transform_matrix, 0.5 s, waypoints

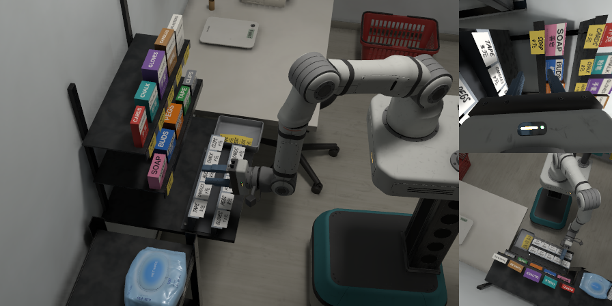R 644 191 152, 99 -10 -12, 12 -1 99, 48. Camera 487 1201 1446, 6 -65 -76, -100 -9 0
matrix: 0.104 0.123 0.987 0.644 0.995 -0.010 -0.104 0.191 -0.003 0.992 -0.123 0.152; gripper: 0.048

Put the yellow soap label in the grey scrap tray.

matrix: 0.101 -0.125 0.987 0.701 0.995 0.014 -0.100 0.214 -0.001 0.992 0.126 0.147
